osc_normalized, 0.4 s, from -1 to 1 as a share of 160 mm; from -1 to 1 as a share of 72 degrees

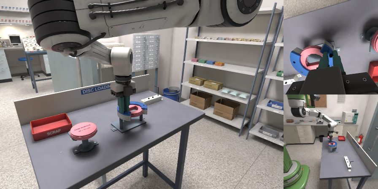R 667 74 119, 0 0 -100, 5 100 0, 16. Base. Camera 123 438 441, 71 -61 -36, -64 -76 2

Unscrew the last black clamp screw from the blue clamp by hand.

[0.001, 0.002, 0.003, 0.001, 0.000, -0.004, 1.00, 0.000, 0.000, 0.000]
